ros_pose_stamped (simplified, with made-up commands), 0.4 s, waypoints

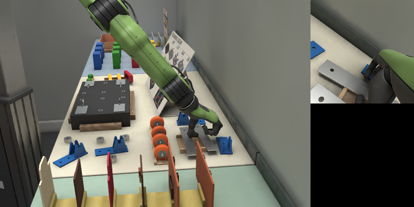R 82 -679 15, 6 3 -100, 52 -85 0, 23, tips 16 20 106, 17 73 108, 6 44 74, -10 40 66. Base. Camera -896 -898 566, 85 34 -39, 36 -93 -3
pose: {position: {x: 0.0815, y: -0.6787, z: 0.0148}, orientation: {x: -0.962, y: -0.271, z: -0.032, w: 0.009}}
gripper: {position: 0.0228}
thumb: {thumb_x: 0.0163, thumb_y: 0.0204, thumb_z: 0.1064}
index: {index_x: 0.0165, index_y: 0.0728, index_z: 0.1076}
middle: {middle_x: 0.0060, middle_y: 0.0436, middle_z: 0.0739}
ring: {ring_x: -0.0101, ring_y: 0.0402, ring_z: 0.0659}
base: {forward: 0.0000, left: 0.0000, turn_left: 0.000}

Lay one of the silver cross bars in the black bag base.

pose: {position: {x: 0.0805, y: -0.6778, z: 0.0105}, orientation: {x: -0.962, y: -0.271, z: -0.032, w: 0.009}}
gripper: {position: 0.0232}
thumb: {thumb_x: 0.0161, thumb_y: 0.0202, thumb_z: 0.1065}
index: {index_x: 0.0160, index_y: 0.0728, index_z: 0.1076}
middle: {middle_x: 0.0060, middle_y: 0.0436, middle_z: 0.0740}
ring: {ring_x: -0.0101, ring_y: 0.0402, ring_z: 0.0660}
